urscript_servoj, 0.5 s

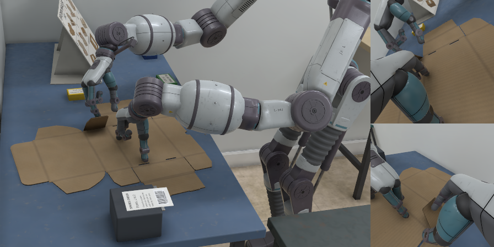R joints 48 13 -31 75 52 -64 0, 770 32 70, -19 36 -91, 86 51 3, 30, tips 21 22 153, 22 92 155, 8 55 93. L joints 41 23 -21 79 60 -78 -56, 716 179 17, 0 0 -100, -35 94 0, 86, tips 22 14 151, 21 -130 153, 8 -54 93. Torso joints 542. Base. Camera 1015 1541 877, -28 -83 -49, -95 29 6
servoj([0.8353, 0.2206, -0.5342, 1.3171, 0.9047, -1.1109, -0.0074]) # right
rq_move(190) # right
set_thumb([0.021, 0.022, 0.153]) # right
set_index([0.022, 0.092, 0.155]) # right
set_middle([0.008, 0.055, 0.093]) # right
servoj([0.7163, 0.4038, -0.3628, 1.3749, 1.0545, -1.3547, -0.9844]) # left
rq_move(71) # left
set_thumb([0.022, 0.014, 0.151]) # left
set_index([0.021, -0.130, 0.153]) # left
set_middle([0.008, -0.054, 0.093]) # left
set_torso([0.542])
set_base([0.000, 0.000, 0.0000])

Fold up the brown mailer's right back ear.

servoj([0.8654, 0.1738, -0.5642, 1.1367, 1.0850, -1.0338, -0.4017]) # right
rq_move(189) # right
set_index([0.022, 0.093, 0.154]) # right
servoj([0.7052, 0.3968, -0.3447, 1.3412, 1.0909, -1.3273, -1.0398]) # left
rq_move(104) # left
set_thumb([0.017, 0.007, 0.152]) # left
set_index([0.022, -0.130, 0.153]) # left
set_middle([0.009, -0.054, 0.094]) # left
set_torso([0.541])
set_base([0.000, 0.000, -0.0004])
